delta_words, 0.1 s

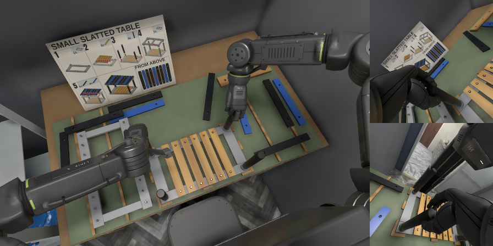R 182 645 313, 0 100 0, 1 0 -100, 28, tips 12 19 104, 20 59 105, 5 60 105, -8 34 55, -18 32 50. L -117 647 206, 0 100 0, 22 0 -98, 19, tips 12 -21 105, 20 -53 106, 5 -53 105, -8 -34 55, -18 -33 50. Base. Camera 847, 2 92 38, 100 -2 0

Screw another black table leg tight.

R right 0 close 2t500502500i500500500m500500500r500499500l500500499 L right 1 down 1 near 1 cw 12 close 16t502475492i498510496m499508497r500500498l501500498 B500500500
